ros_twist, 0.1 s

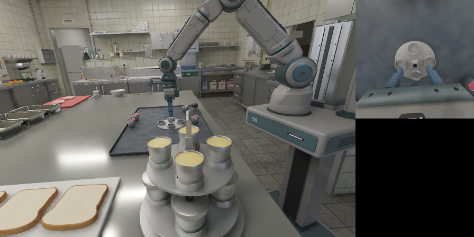R 511 -258 920, 0 0 -100, -28 -96 -1, 60. Camera 728 522 1170, -29 -90 -33, -95 32 -5

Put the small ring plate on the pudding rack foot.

twist: {linear: {x: 0.000, y: 0.000, z: 0.000}, angular: {x: 0.00, y: 0.00, z: 0.00}}
gripper: {position: 0.060}
